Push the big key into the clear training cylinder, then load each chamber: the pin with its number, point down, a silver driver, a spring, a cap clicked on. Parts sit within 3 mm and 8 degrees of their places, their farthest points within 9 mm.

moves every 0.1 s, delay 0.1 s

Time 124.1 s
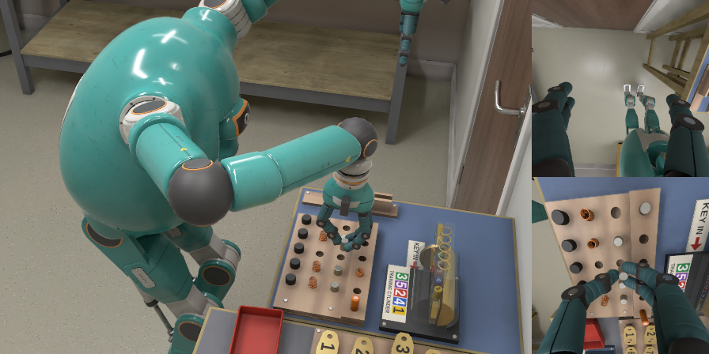C540 R535727473499600500596501474004t500490645i512510646m488511646e475663431 L576693589500600501478501403126t500575645i512426647m488426647e540659651

R524456492499500499500e509485510
R529459490499500498500e514487512
R535463488
R538468487499500499500
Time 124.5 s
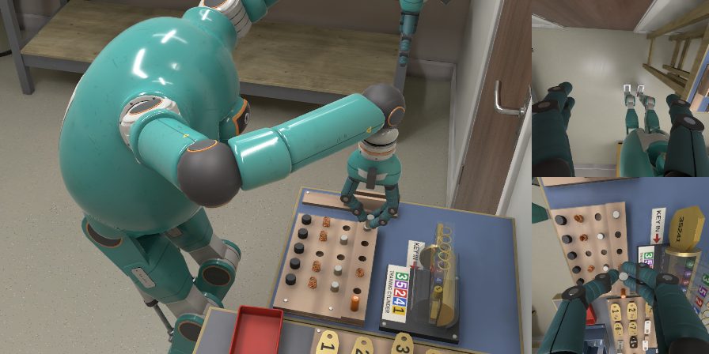C540 R547709469501600500596499474003t500490645i512510646m488511646e480657436 L576693589500600501478501403126t500575645i512426647m488426647e540658651

R542474486499500498500
R544479485
R544487485
R540495486499500498500e529501522
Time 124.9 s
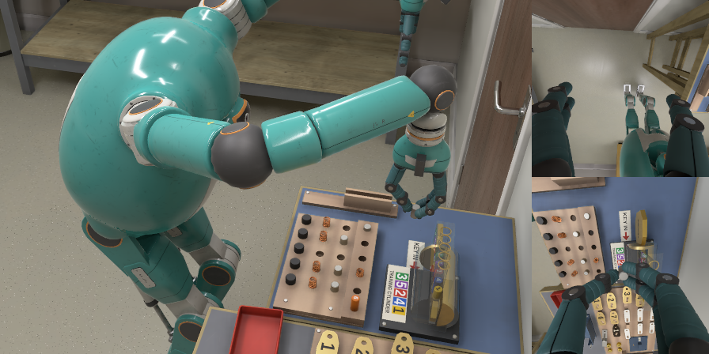C540 R565700463502600500596498474003t500490645i512510646m488511646e493656445 L576693589500600501478501403126t500575645i512426647m488426647e540658651

R530505490e519501516
R517511493e510504507
R507510497
R502506499
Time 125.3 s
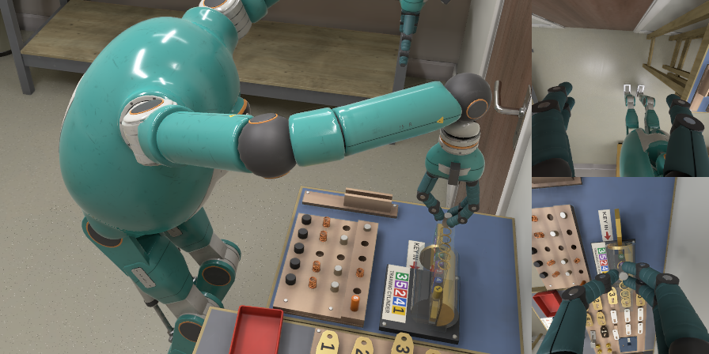C540 R574703459504600499596496474003t500490645i512510646m488511646e499658449 L576693589500600501478501403126t500575645i512426647m488426647e540659651

hold
hold
hold
R500501500
R500503500
